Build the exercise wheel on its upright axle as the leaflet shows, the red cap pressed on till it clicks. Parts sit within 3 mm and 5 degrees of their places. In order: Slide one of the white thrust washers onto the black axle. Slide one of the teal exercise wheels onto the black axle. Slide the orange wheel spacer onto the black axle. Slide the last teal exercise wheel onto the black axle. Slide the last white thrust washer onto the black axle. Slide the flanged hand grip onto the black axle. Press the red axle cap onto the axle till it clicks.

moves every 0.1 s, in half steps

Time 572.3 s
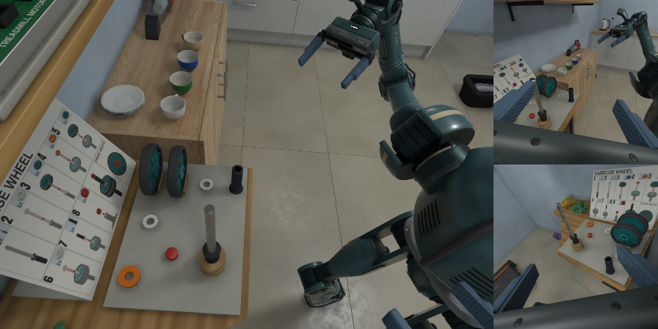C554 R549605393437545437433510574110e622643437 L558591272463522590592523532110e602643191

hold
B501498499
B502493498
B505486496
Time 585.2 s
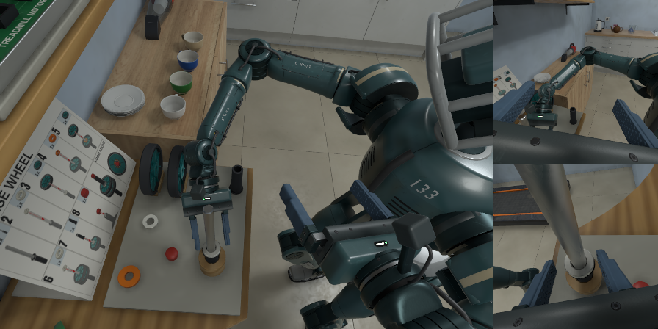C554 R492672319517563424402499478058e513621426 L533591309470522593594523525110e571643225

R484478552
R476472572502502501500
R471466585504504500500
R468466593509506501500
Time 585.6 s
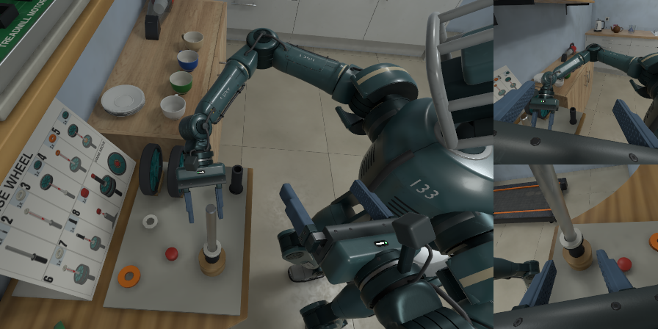C554 R487666335515565425402499480058e518620436 L533591309470522593594523525110e571643225

R464468595512510500500e535470550
R462470594513512501500
R462470594513512501500
R461472596516512501500
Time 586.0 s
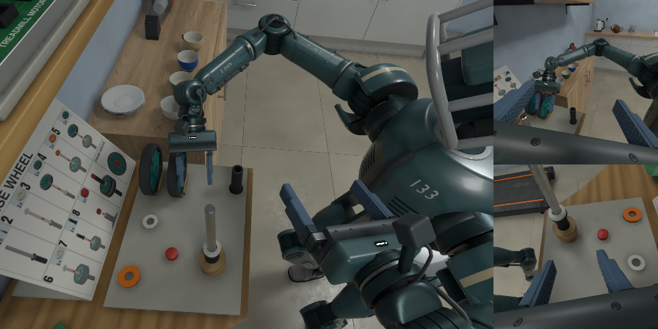C554 R479660355508572431401500489058e525615446 L533591309470522593594523525110e571643225

R460474598516512501500
R462478599516512501500
R464482600513512501500
R462486599513512501500e522486518
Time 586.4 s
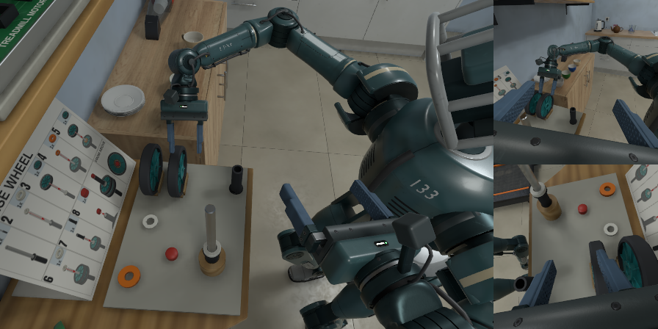C554 R471655376501579438400500498058e531613452 L533591309470522593594523525110e571643225

R462496599512512500500
R462510594512510500500
R472528572
R484540530
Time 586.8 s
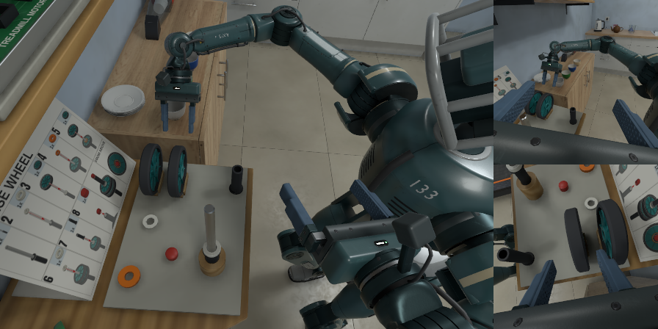C554 R464658394498582443400500504058e534613454 L533591310470522593594523525110e571643225

R493534503502500501500
R498516496
R499504497
hold
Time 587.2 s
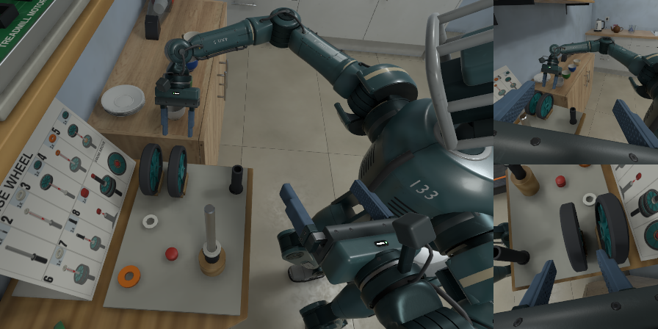C554 R463662393497583444400499504058e533614454 L533591309470522593594523525110e571643225

hold
hold
R502514489
R501530479
R500538474
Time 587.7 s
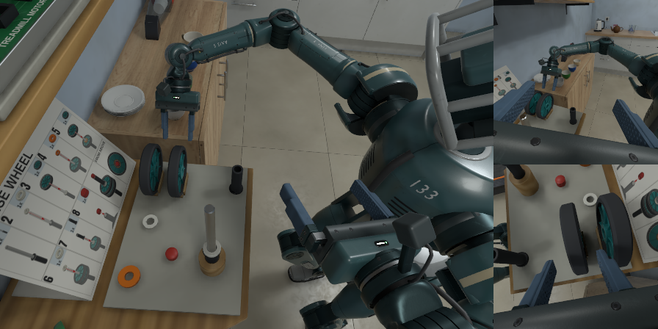C554 R463665391497583444400499504058e532615453 L533591309470522593594523525110e571643225

R500536474
R501532479
R501524484
R501514491
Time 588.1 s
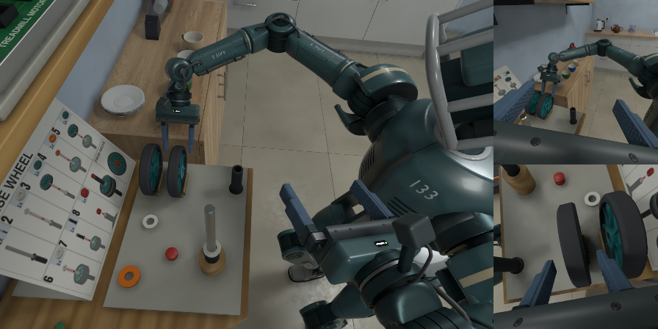C554 R463671386497583444400499504058e530617452 L533591309470522593594523525110e571643225

hold
hold
R499500502500500500460
R500500500500500500460
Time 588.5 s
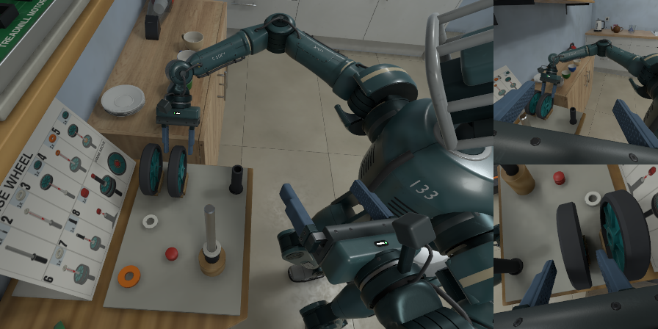C554 R463672386497583444400499504052e530617451 L533591309470522593594523525110e571643225

R500500500500500500460
R500498500500500500460
R499498502500500500461
R500500500
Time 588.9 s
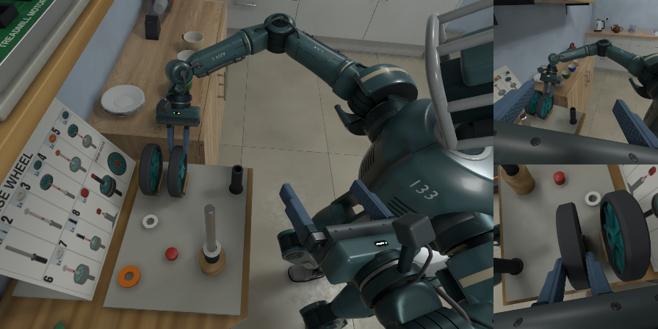C554 R463672386498583444400499504028e530617451 L533591309470522593594523525110e571643225

hold
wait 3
R498476499
R498450499
R499424497497502501500e503474502
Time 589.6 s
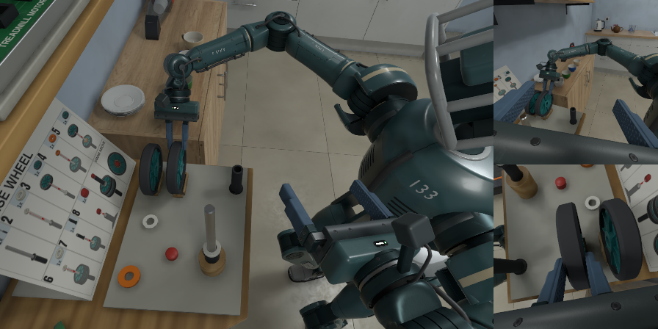C554 R463665386498583444400500504028e530616451 L533591309470522593594523525110e571643225

R503412495495504497500e504468500
R505410492487510487500
R506420490482516477500
R507430488479520473500
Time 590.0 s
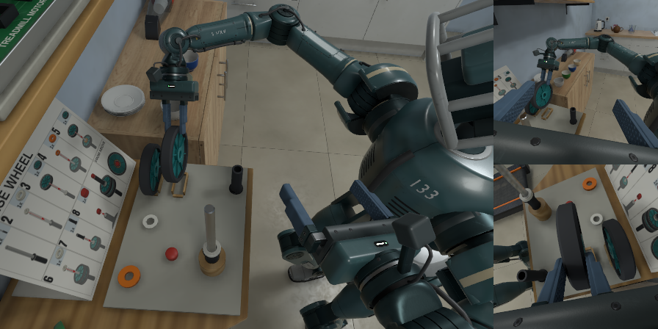C554 R464649384501578438401509510028e531611451 L533591309470522593594523525110e571643225

R511440486478520475500
R513446482478520475500
R513450482478520475500
R514454481478520475500
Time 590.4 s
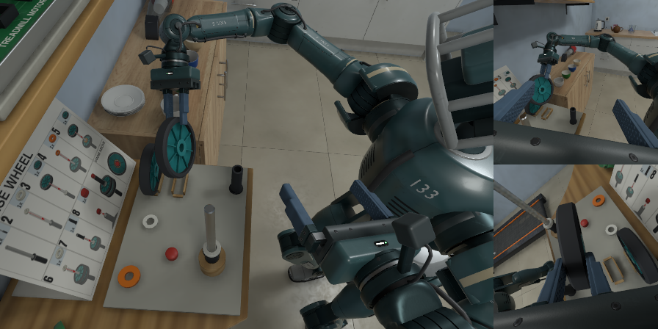C554 R467636381505566425408533522028e532610452 L533591309470522593594523525110e571643225

R514458481478520475500
R517462480479520473500
R518464478479518473500
R519464477478518475500
